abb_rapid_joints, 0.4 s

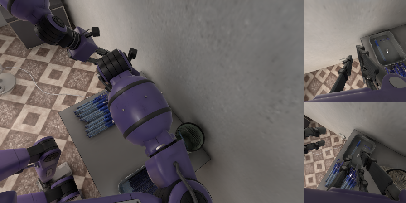R joints 95 53 -62 121 -122 77 69, 553 43 760, 29 29 -91, 35 -92 -18, 19. L joints 111 90 -105 138 -154 57 96, 554 211 744, 60 -6 -80, -9 -100 0, 20. Torso joints 280. Camera 372 -296 1347, 33 34 -88, 82 -57 8
T_ROB_R: MoveAbsJ [94.8,52.8,-62.5,120.6,-121.9,77.3,68.9], vmax, fine, tool0;
T_ROB_R: g_MoveTo 19.4;
T_ROB_L: MoveAbsJ [111.1,90.1,-104.7,138.0,-154.1,57.0,95.6], vmax, fine, tool0;
T_ROB_L: g_MoveTo 20.0;
Set_torso [280.1];

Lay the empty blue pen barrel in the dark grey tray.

T_ROB_R: MoveAbsJ [94.9,61.9,-61.4,135.9,-132.5,77.5,64.6], vmax, fine, tool0;
T_ROB_L: MoveAbsJ [111.2,90.0,-104.7,138.0,-154.0,57.1,95.5], vmax, fine, tool0;
